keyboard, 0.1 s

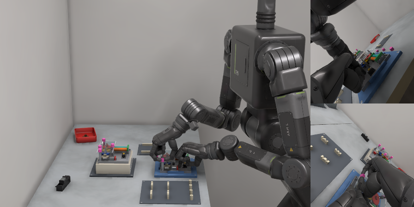R 25 713 1764, -7 100 -1, -99 -7 -15, 1, tips 18 35 106, 18 57 108, 6 45 63, -10 42 56, -22 42 51. L 94 733 1782, -55 82 17, 71 56 -43, 0, tips 21 -44 80, 17 -48 125, 6 -44 74, -10 -40 66, -22 -39 59. Base. Camera 762, 0 27 96, 100 0 0

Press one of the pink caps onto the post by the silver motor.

R> x1
